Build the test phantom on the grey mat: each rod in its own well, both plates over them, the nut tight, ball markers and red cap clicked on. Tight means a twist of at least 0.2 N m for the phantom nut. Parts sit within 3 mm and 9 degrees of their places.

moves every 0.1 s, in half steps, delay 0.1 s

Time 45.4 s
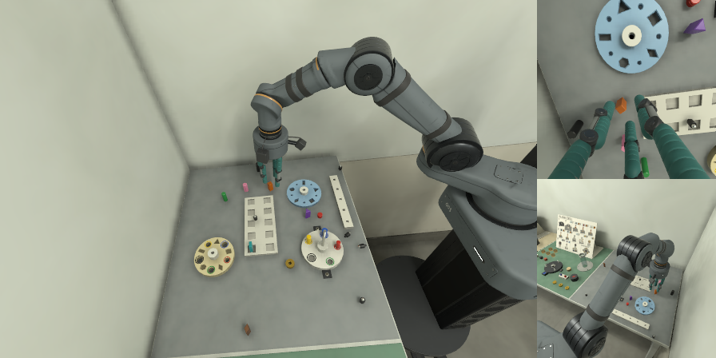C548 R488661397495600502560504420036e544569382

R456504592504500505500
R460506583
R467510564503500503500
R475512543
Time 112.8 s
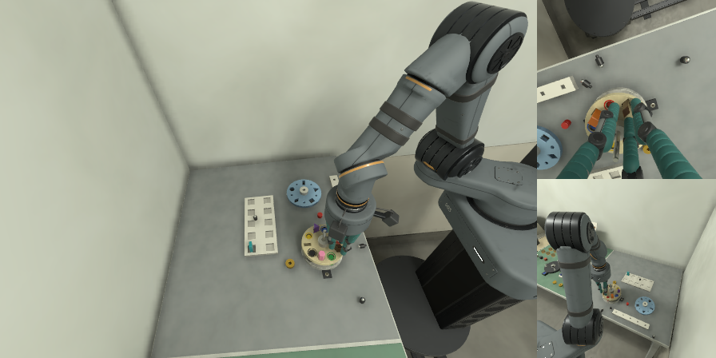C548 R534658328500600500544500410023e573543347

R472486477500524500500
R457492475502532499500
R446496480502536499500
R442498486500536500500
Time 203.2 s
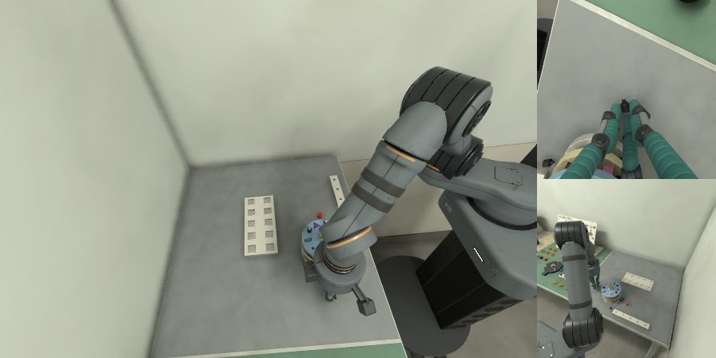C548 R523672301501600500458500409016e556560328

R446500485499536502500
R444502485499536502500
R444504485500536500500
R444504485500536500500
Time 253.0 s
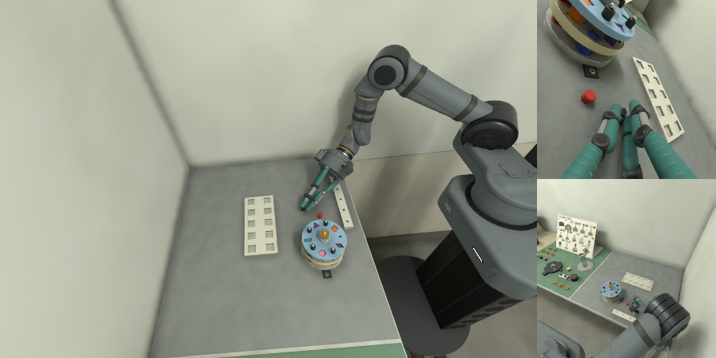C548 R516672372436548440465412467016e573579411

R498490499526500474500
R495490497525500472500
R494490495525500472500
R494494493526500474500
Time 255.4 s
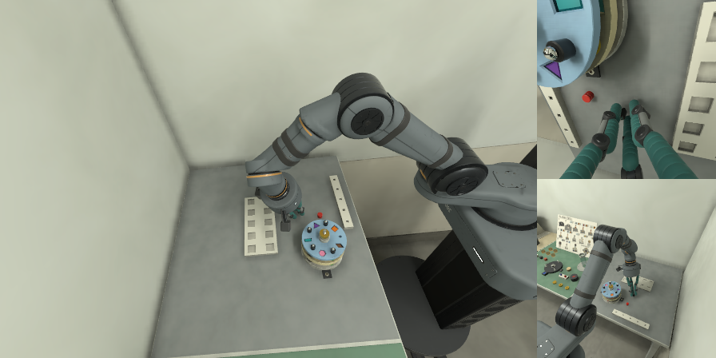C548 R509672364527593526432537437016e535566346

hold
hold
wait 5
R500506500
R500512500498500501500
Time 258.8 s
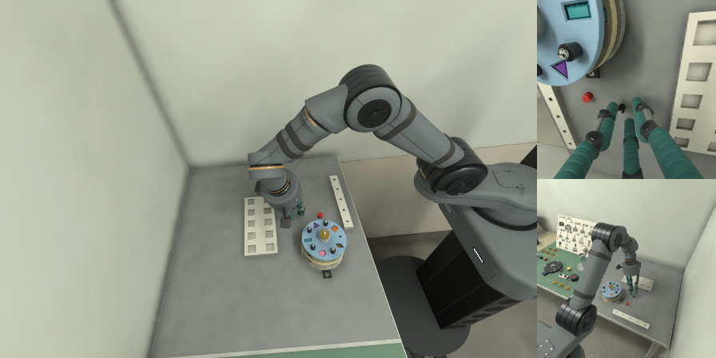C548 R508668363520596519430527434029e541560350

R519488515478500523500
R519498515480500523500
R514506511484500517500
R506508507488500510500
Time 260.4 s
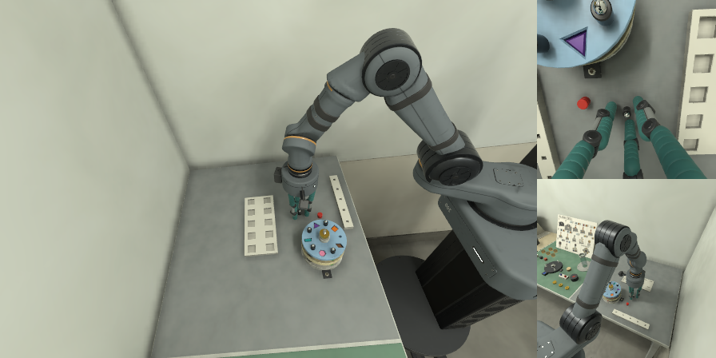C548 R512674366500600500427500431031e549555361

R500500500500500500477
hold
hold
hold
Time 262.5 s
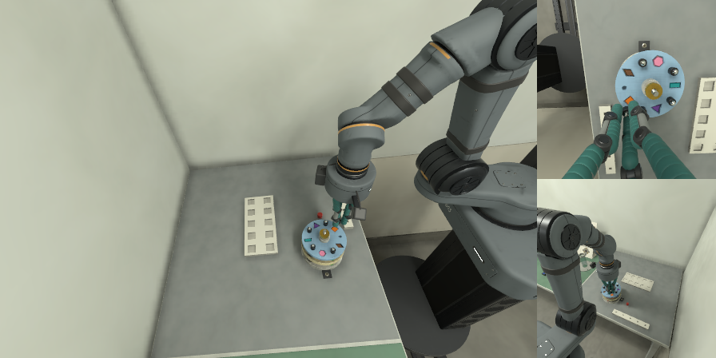C548 R536650337500600500427500431012e581539344

R500520485
hold
hold
hold
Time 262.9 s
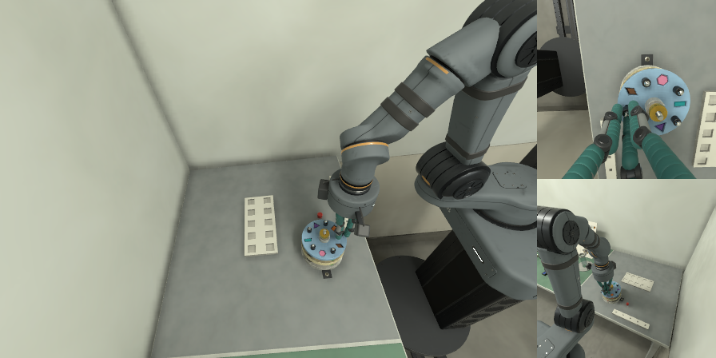C548 R537653334500600500427500431012e579540343

R499506502
R499512502
R499514502
R498512501
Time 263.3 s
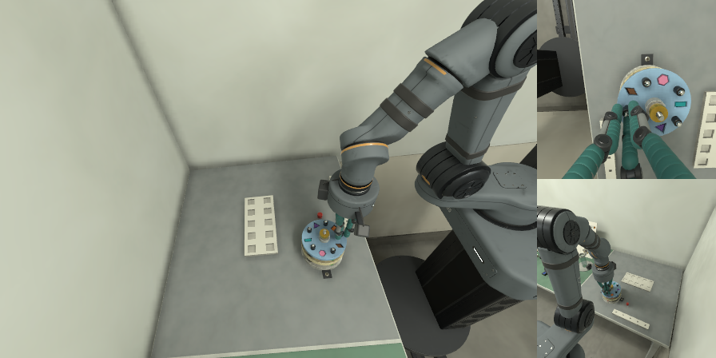C548 R536655334500600500427500431012e578540343

R500516500
R500520500
R500518500
hold
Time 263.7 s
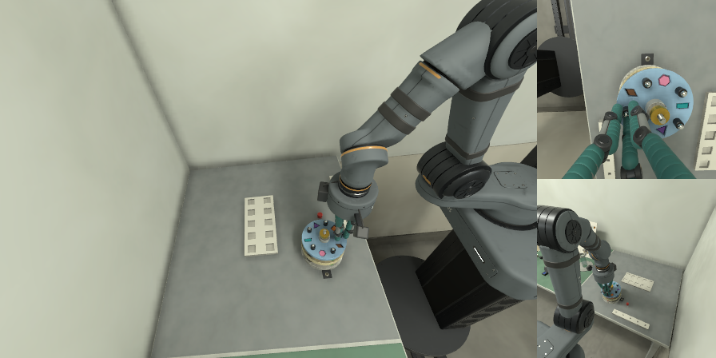C548 R536657335499600500427500432012e576540342

hold
R500504500
R500500500
hold
hold
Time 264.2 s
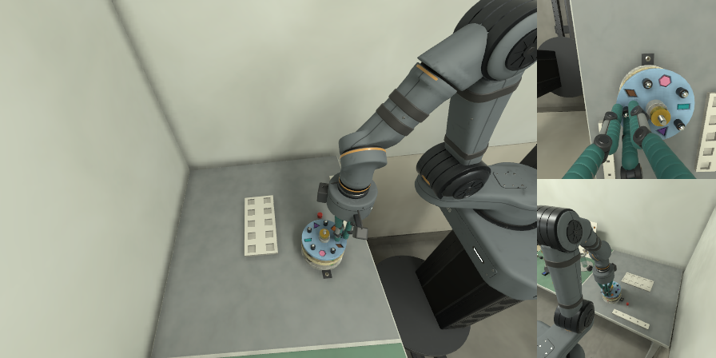C548 R536657335500600500427500431012e576540342

R500500500500500500510
R500500500500500500509
hold
hold
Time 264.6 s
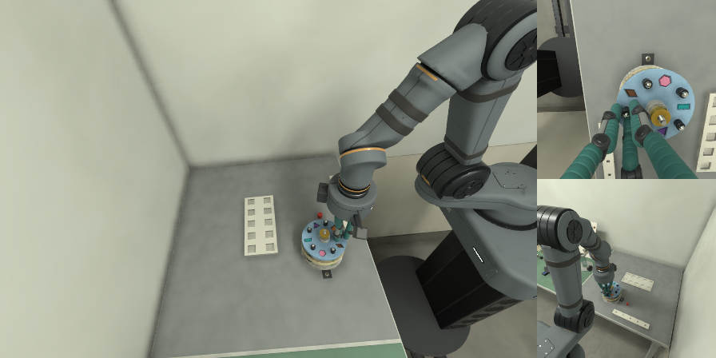C548 R536657335500600500427500431021e576540342

R500496500
R500482500
R501468504500500500513e522492512
R507468523
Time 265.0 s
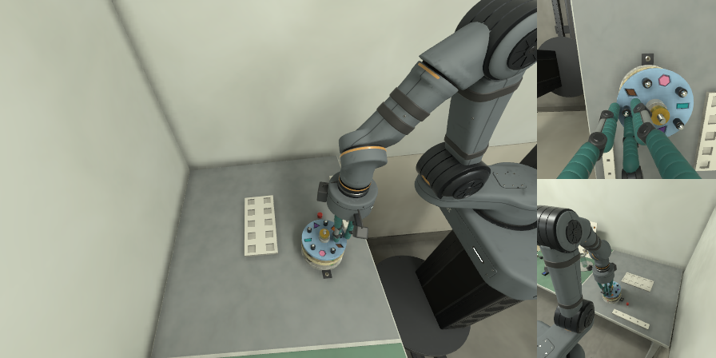C548 R536654335500600500427500431021e579539343

R508476550
R498490578
R482502597
R466520597
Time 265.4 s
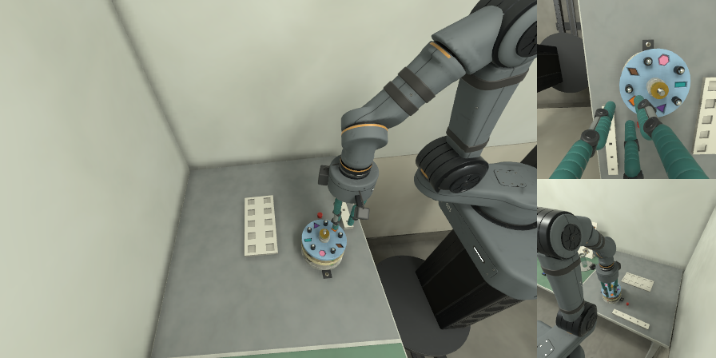C548 R536650347500600500427500431034e581539351

R458538585
R460562557
R469576530
R481570512
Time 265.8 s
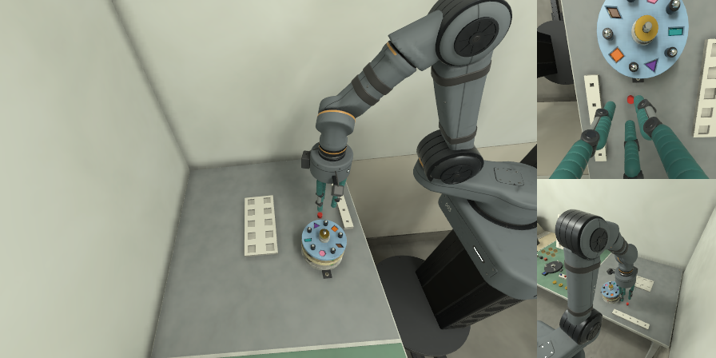C548 R528660362501600499427500431034e566544359

R492550502
R499526498
R499508498
hold
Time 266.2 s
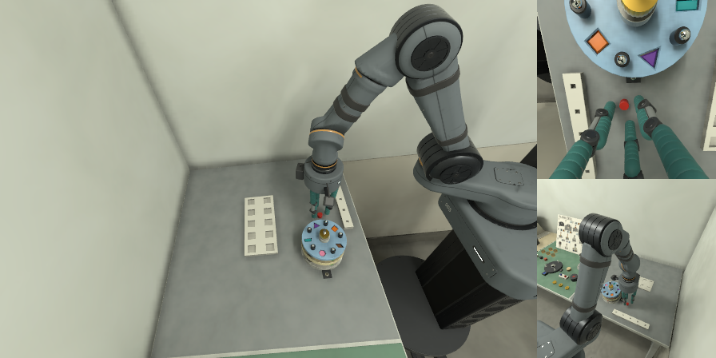C548 R527669363500600500427500432034e560547360

hold
hold
R504516499
R508530500
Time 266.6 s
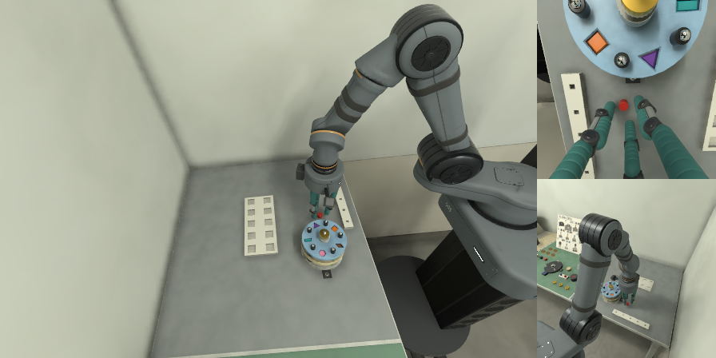C548 R527670363500600500427500431034e559548360

R506532500
R502524501
R502514499
hold
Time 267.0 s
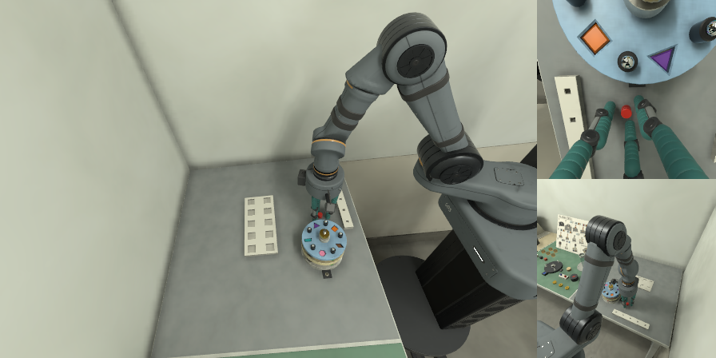C548 R528676363500600500427500431034e555550360

R500500500500500500475
hold
hold
hold
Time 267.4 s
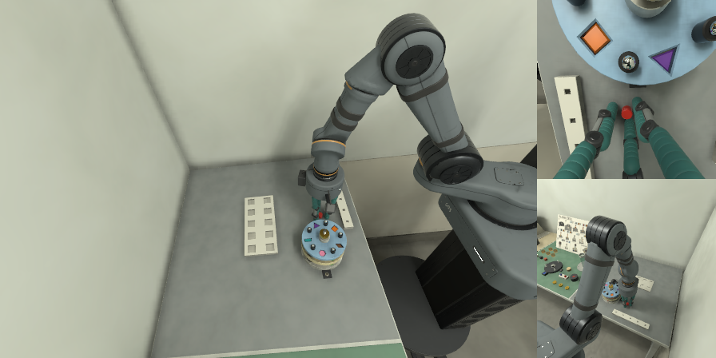C548 R528676363500600500427500431019e555550360

hold
hold
hold
hold
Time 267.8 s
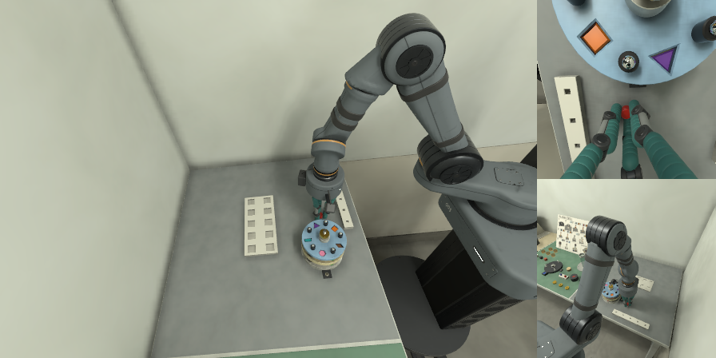C548 R528676363500600500427500431015e555550360

R499498498
R495482497
R490460495
R482438482
R474426468
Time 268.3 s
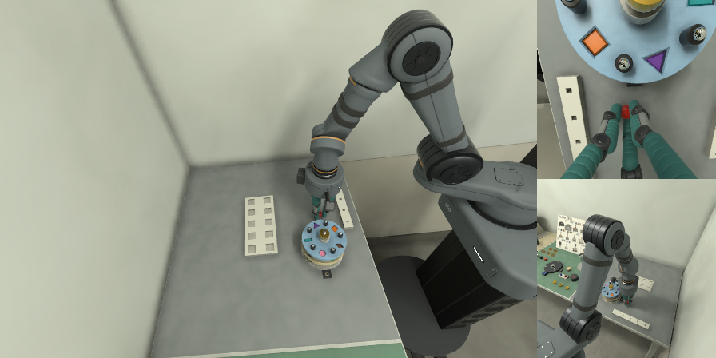C548 R526670362500600500427500431015e561546358

R474424453
R481424441
R494430431
R505438426
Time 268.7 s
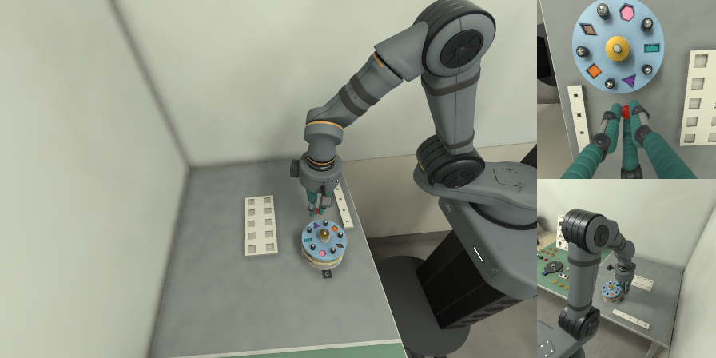C548 R522653352499600500427500431015e569542351

R514452425
R517468430
R512488447
R506502465
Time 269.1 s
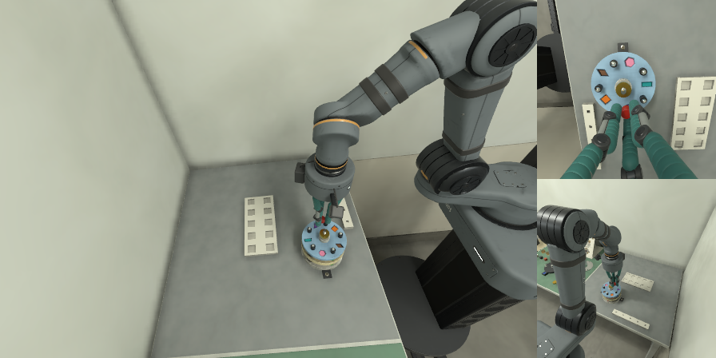C548 R525644337500600500427500431015e575540344

R503506482
hold
hold
hold
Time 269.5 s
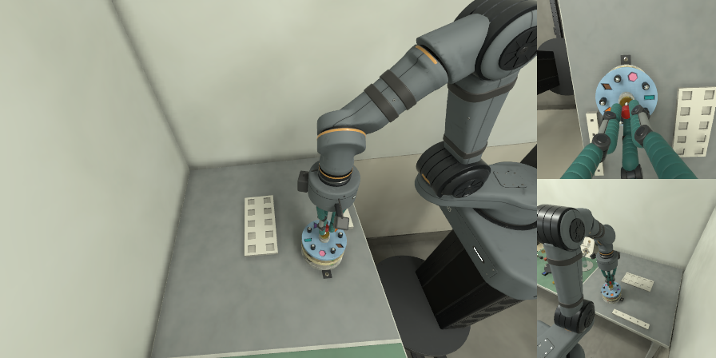C548 R526645334500600500427500431015e575540343

R500506500
R500512500
R500512500
R500510500
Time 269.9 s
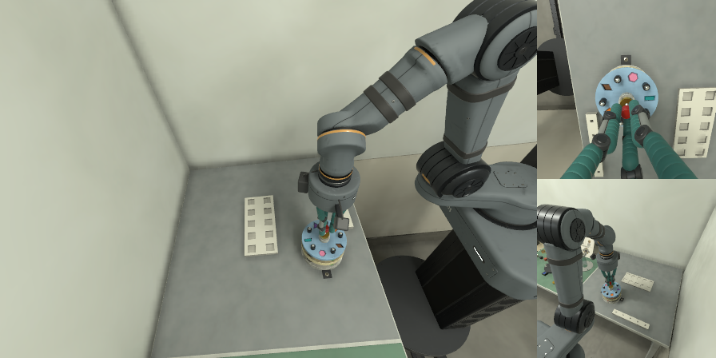C548 R526647334500600500427500431015e574540342

R500512500
R502514499
R502516499
R502514499
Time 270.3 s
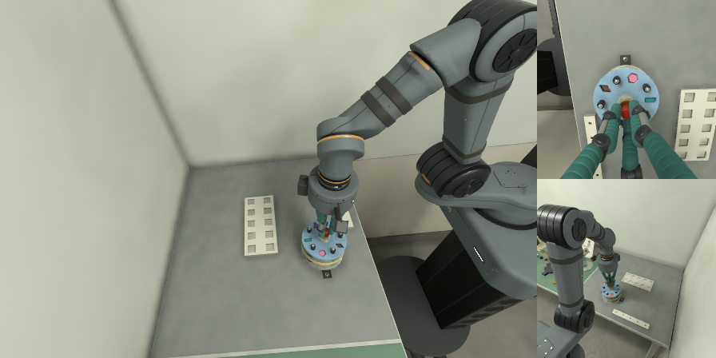C548 R525649334500600500427500431015e573541342

R504514499
hold
hold
R504506499
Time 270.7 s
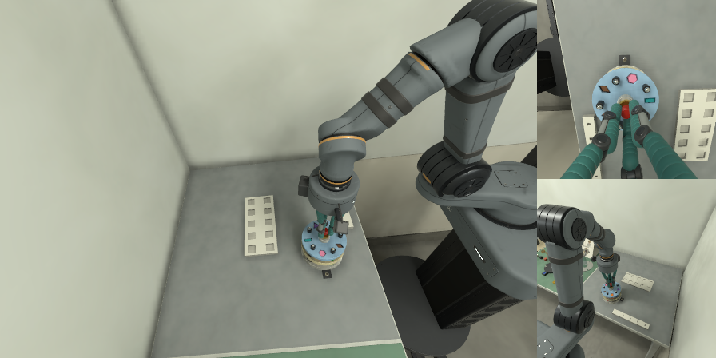C548 R525649334499600500427499431015e573541342

R504500499
R504498499
hold
hold
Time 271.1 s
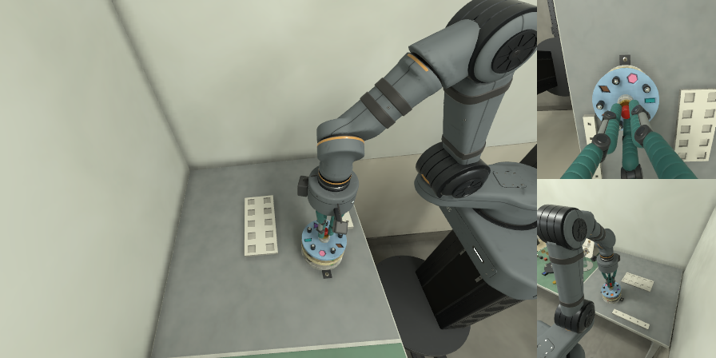C548 R525649334499600500427499431015e573541342

R504498499499500498510
R504498499499500498509
hold
hold
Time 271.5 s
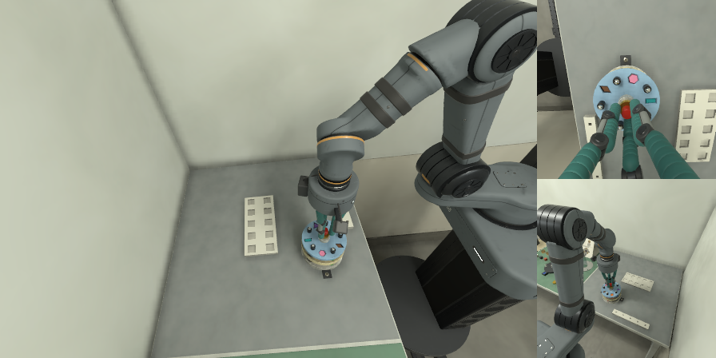C548 R526649334500600500427500431024e573541342

hold
hold
R498488501
R500462500
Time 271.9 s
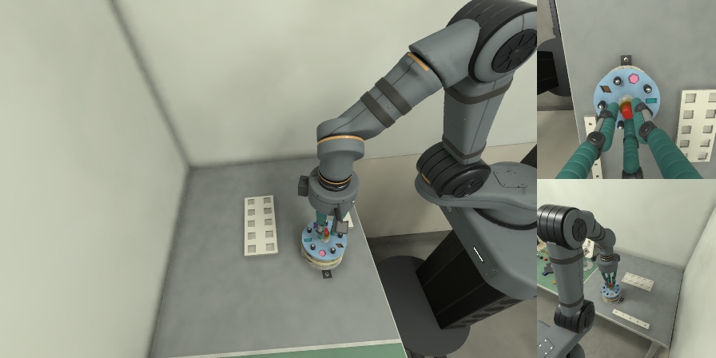C548 R526648334500600500427500431024e573541342

R500434500
R500414500
R500416500502500499536
R500434500e517498510
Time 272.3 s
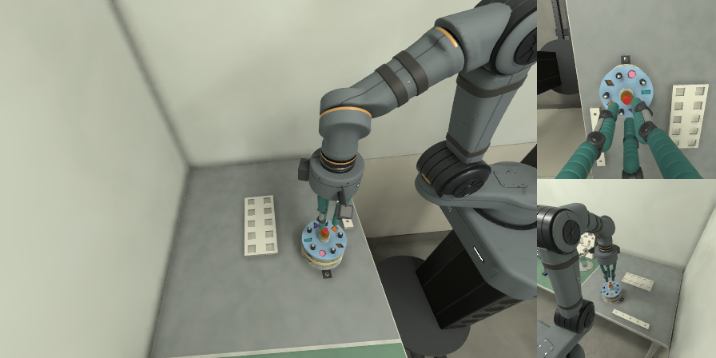C548 R526632334499600500427499431024e581539344

R500460500
hold
hold
R499500498
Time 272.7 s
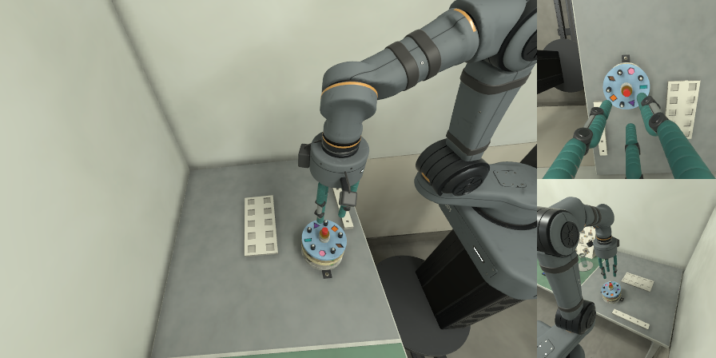C548 R526626334500600500427500431054e582539345

hold
hold
hold
hold
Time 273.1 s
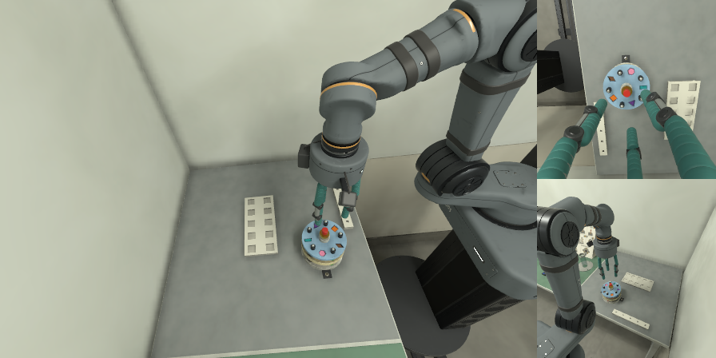C548 R526626333500600500427500431060e582539345

hold
hold
hold
hold
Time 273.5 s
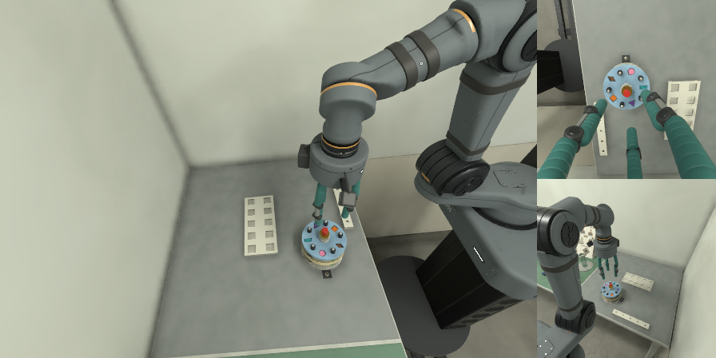C548 R526626333500600500427500431060e582539345

hold
hold
hold
hold
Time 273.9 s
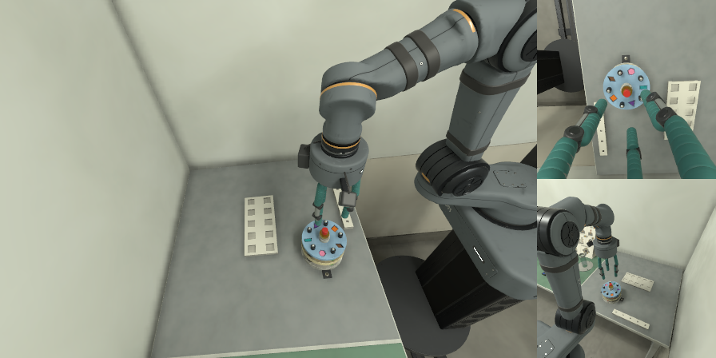C548 R526626333500600500427500431060e582539345

done
